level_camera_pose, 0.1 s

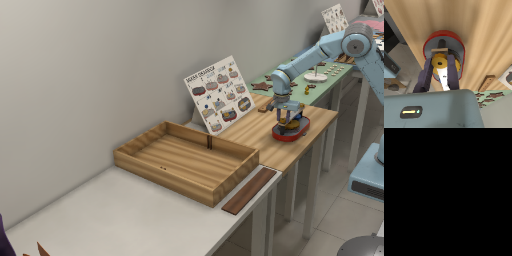R 357 746 1523, 0 100 0, -88 0 48, 29. Base. Camera 1702, -2 46 89, 100 4 0
R589687631500600500412500548029 B500500500

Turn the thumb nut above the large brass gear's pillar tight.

R590687632500600500444500583020
